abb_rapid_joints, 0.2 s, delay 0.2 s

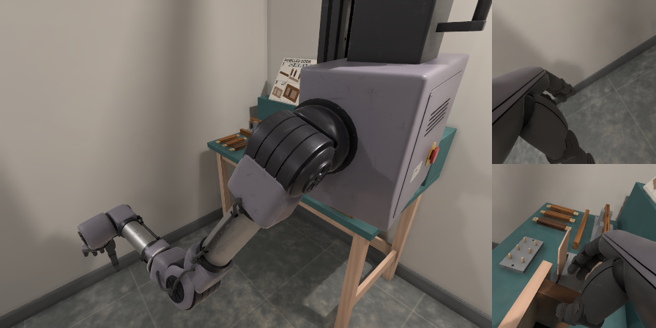R joints 40 52 48 72 -72 -17, 548 -647 189, 7 41 -91, 99 -17 0, 44, tips 15 18 124, 23 76 125, 5 76 125, -13 76 121, -34 76 109. L joints 21 20 75 22 -60 -6, 593 424 29, 0 0 -100, -100 0 0, 96, tips 15 12 123, 26 -105 124, 5 -106 125, -16 -106 122, -40 -102 103. Torso joints 488. Base. Camera -154 489 669, 65 -60 -47, -70 -72 -4
T_ROB_R: MoveAbsJ [40.5,51.9,47.7,71.6,-72.4,-17.3], vmax, fine, tool0;
T_ROB_R: g_MoveTo 43.7;
T_ROB_R: Set_thumb [15.1,17.6,124.1];
T_ROB_R: Set_index [23.1,76.2,125.3];
T_ROB_R: Set_middle [5.0,76.4,125.4];
T_ROB_R: Set_ring [-13.4,76.3,121.2];
T_ROB_R: Set_little [-34.2,76.5,109.2];
T_ROB_L: MoveAbsJ [21.2,19.9,75.0,22.2,-60.0,-5.9], vmax, fine, tool0;
T_ROB_L: g_MoveTo 96.0;
T_ROB_L: Set_thumb [15.0,12.0,123.1];
T_ROB_L: Set_index [25.9,-105.4,124.4];
T_ROB_L: Set_middle [5.0,-106.2,125.3];
T_ROB_L: Set_ring [-16.1,-106.3,121.7];
T_ROB_L: Set_little [-39.7,-102.0,103.2];
Set_torso [487.5];
Set_base [0.0,0.0,0.0];

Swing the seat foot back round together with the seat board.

T_ROB_R: MoveAbsJ [39.0,51.2,48.1,72.0,-71.1,-17.3], vmax, fine, tool0;
T_ROB_R: g_MoveTo 35.7;
T_ROB_R: Set_thumb [15.1,24.6,124.0];
T_ROB_R: Set_index [23.1,73.2,125.3];
T_ROB_R: Set_middle [5.0,74.4,125.4];
T_ROB_R: Set_ring [-13.4,72.3,121.2];
T_ROB_R: Set_little [-33.3,73.5,109.2];
T_ROB_L: MoveAbsJ [21.1,19.9,74.8,22.2,-59.9,-5.9], vmax, fine, tool0;
Set_base [0.0,-0.1,0.0];
